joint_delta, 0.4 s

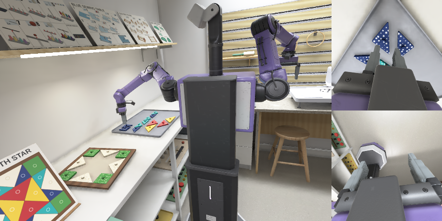R joints 162 -13 -27 98 45 -86 -5, 475 -346 323, 0 0 -100, 0 -100 0, 94. L joints 117 34 -69 84 78 -69 36, 222 722 69, -1 0 -100, 85 52 -1, 32. Torso joints 709. Base. Camera -834 -142 564, 86 41 -32, 40 -91 -11

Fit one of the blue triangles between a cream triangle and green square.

L457528537388494474636500 B500500500
